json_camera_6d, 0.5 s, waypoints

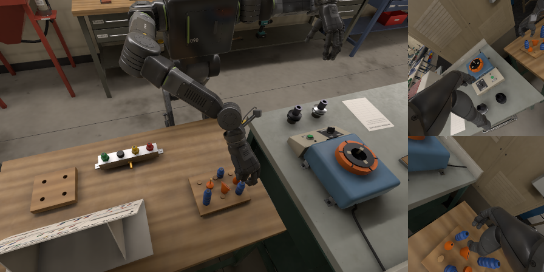R 134 126 747, -6 62 79, 57 67 -48, 36, tips 15 21 124, 23 72 125, 6 73 125, -10 40 66, -22 39 60. L 418 -326 824, -6 62 78, -33 -75 57, 96, tips 15 12 123, 21 -106 124, 4 -106 125, -13 -107 122, -28 -104 102. Base. Camera 1640, 6 -62 -78
{"right": {"position": [0.134, 0.126, 0.747], "rotation": [0.823, -0.416, 0.388, 0.565, 0.669, -0.483], "gripper": 0.036, "thumb": [0.015, 0.021, 0.124], "index": [0.023, 0.072, 0.125], "middle": [0.006, 0.073, 0.125], "ring": [-0.010, 0.040, 0.066], "little": [-0.022, 0.039, 0.060]}, "left": {"position": [0.418, -0.326, 0.824], "rotation": [-0.944, 0.222, -0.246, -0.326, -0.753, 0.571], "gripper": 0.096, "thumb": [0.015, 0.012, 0.123], "index": [0.021, -0.106, 0.124], "middle": [0.004, -0.106, 0.125], "ring": [-0.013, -0.107, 0.122], "little": [-0.028, -0.104, 0.102]}, "base": [0.000, 0.000, 0.000]}

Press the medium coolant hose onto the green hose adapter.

{"right": {"position": [0.137, 0.155, 0.769], "rotation": [0.828, -0.408, 0.385, 0.559, 0.665, -0.495], "gripper": 0.036, "thumb": [0.015, 0.022, 0.124], "index": [0.023, 0.072, 0.125], "middle": [0.006, 0.072, 0.125], "ring": [-0.010, 0.040, 0.066], "little": [-0.022, 0.039, 0.060]}, "left": {"position": [0.417, -0.326, 0.824], "rotation": [-0.944, 0.222, -0.245, -0.326, -0.753, 0.572], "gripper": 0.096, "thumb": [0.015, 0.012, 0.123], "index": [0.021, -0.106, 0.124], "middle": [0.004, -0.106, 0.125], "ring": [-0.013, -0.107, 0.122], "little": [-0.028, -0.104, 0.102]}, "base": [0.000, 0.000, 0.000]}
